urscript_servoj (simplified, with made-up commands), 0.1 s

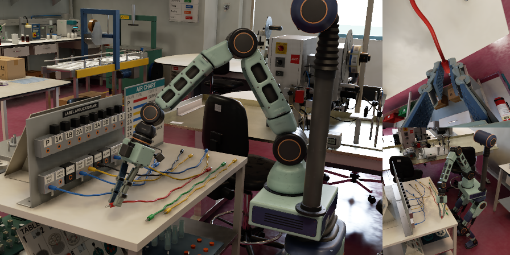R joints -11 24 22 112 19 23 -54, 464 342 79, 18 43 -88, -93 37 -1, 13. Torso joints 317. Base. Camera -333 1477 678, 42 -87 -26, -89 -44 3
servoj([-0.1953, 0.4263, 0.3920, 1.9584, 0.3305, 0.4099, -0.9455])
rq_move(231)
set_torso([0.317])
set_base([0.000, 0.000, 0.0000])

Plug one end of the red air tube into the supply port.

servoj([-0.3024, 0.4074, 0.2294, 1.9293, 0.2957, 0.3819, -0.7036])
rq_move(255)
set_base([0.000, 0.000, -0.0001])
